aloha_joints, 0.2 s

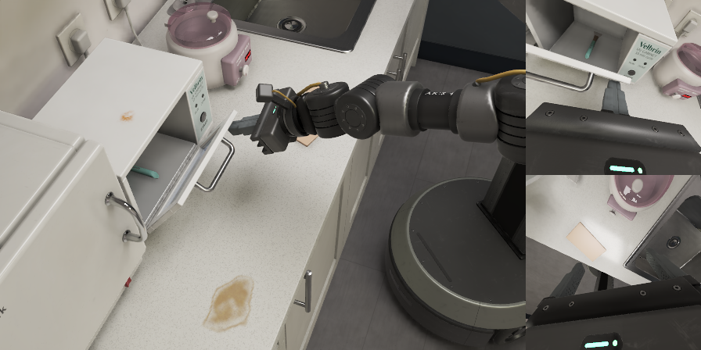R joints 133 23 -130 84 -74 41 143, 572 -272 1200, 0 0 -100, 0 -100 0, 110. L joints 95 12 -117 76 -11 -13 116, 739 -42 1044, 62 -60 -51, -65 -75 9, 0. Torso joints 779. Camera 918 647 1800, -19 -59 -79, -93 37 -5
[1.654, 0.204, -2.037, 1.333, -0.191, -0.227, 2.033, 0.00, 2.318, 0.394, -2.263, 1.471, -1.299, 0.710, 2.502, 1.00, 0.779]

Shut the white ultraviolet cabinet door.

[1.622, 0.133, -2.005, 1.185, -0.141, -0.187, 1.994, 0.00, 2.318, 0.394, -2.264, 1.471, -1.299, 0.710, 2.502, 1.00, 0.779]
